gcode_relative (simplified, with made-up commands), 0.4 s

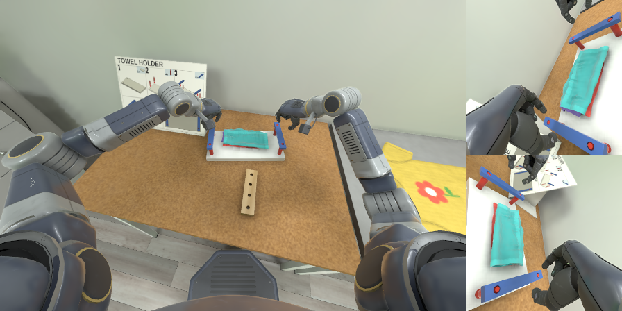R 605 -210 955, 31 -10 -95, 66 73 14, 24, tips 15 20 124, 15 74 125, 6 44 74, -10 40 66, -21 39 59. L 606 87 955, 25 10 -96, -74 66 -13, 24, tips 15 -20 124, 15 -73 126, 6 -44 74, -10 -40 66, -21 -39 60. Base. Head 0 52. Camera 110 0 1374, 62 0 -79, 0 -100 0

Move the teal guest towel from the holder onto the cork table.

T1 G91 G1 X-12.8 Y43.3 Z-5.6 A4.7 B7.6 C-12.8 S23.7
T2 G91 G1 X1.1 Y-39.7 Z-11.8 A-5.4 B7.6 C11.3 S23.6
